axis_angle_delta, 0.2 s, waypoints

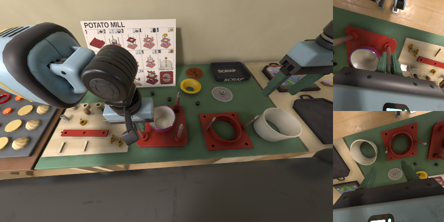R 392 -338 224, 0 -1 -100, 0 100 -1, 69. L 355 74 121, 0 0 -100, 1 100 0, 13. Base. Head -4 56. Camera 194 -5 451, 55 -4 -83, -7 -100 0

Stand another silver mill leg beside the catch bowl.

right position: 0.0 0.0 0.0
left position: 0.0 -0.2 -0.2; gripper: 0.0
head: 0.0 -0.1
